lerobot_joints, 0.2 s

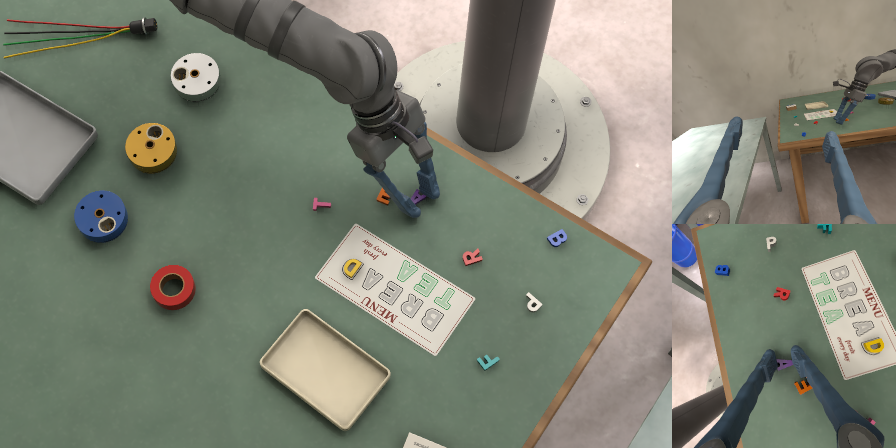R joints -6 79 -18 131 -141 64 4, 413 -345 838, 40 20 -90, 45 -89 0, 23. L joints -7 59 -18 140 80 -16 141, 415 105 1029, 56 -83 -7, -80 -51 -32, 124. Camera 1026 -619 2265, -39 10 -91, 33 94 -4
{"right_j1.pos": -6.1, "right_j2.pos": 79.0, "right_j3.pos": -17.8, "right_j4.pos": 130.6, "right_j5.pos": -140.9, "right_j6.pos": 64.2, "right_j7.pos": 3.7, "right_grip.pos": 18, "left_j1.pos": -7.1, "left_j2.pos": 59.1, "left_j3.pos": -18.1, "left_j4.pos": 140.1, "left_j5.pos": 79.6, "left_j6.pos": -15.7, "left_j7.pos": 141.3, "left_grip.pos": 100}

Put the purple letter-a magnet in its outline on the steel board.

{"right_j1.pos": -3.9, "right_j2.pos": 80.6, "right_j3.pos": -16.7, "right_j4.pos": 128.5, "right_j5.pos": -135.3, "right_j6.pos": 64.2, "right_j7.pos": -0.7, "right_grip.pos": 11, "left_j1.pos": -7.1, "left_j2.pos": 59.1, "left_j3.pos": -18.1, "left_j4.pos": 140.1, "left_j5.pos": 79.6, "left_j6.pos": -15.7, "left_j7.pos": 141.3, "left_grip.pos": 100}
